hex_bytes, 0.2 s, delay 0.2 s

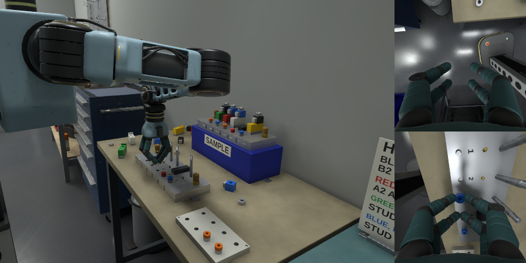R -131 364 843, 0 100 -2, 88 1 47, 12, tips 19 -14 131, 19 14 131, -19 7 129, -19 -7 129. L -550 258 1123, 0 100 0, 46 0 -89, 32, tips 19 24 131, 19 -24 131, -19 -24 131, -19 24 131. Base. Camera 1288, 1 30 95, 100 -2 0

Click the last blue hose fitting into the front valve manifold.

8037FC806800800800FFF800800800800800800800800800800800800800800800800800800B6C800800800800800800800800800800800800800800800
